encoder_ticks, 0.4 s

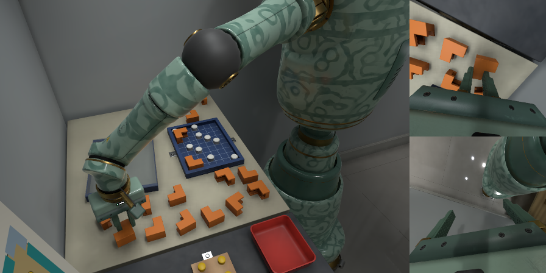R joints -9 58 -45 121 65 -89 79, 131 -282 696, -26 4 -96, 3 100 3, 110. L joints 52 96 -99 72 131 -49 -45, 206 699 800, 0 0 -100, 35 94 0, 21. Torso joints 336. Base. Camera -202 898 1410, 48 -60 -64, -78 -63 0
1944,2703,1539,3429,2786,1037,2942,110,2637,3136,922,2864,3544,1496,1534,21,336,0,0,2048

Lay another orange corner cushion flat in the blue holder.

1942,2708,1540,3435,2786,1037,2945,110,2669,3213,965,3057,3382,1463,1726,19,334,0,0,2048
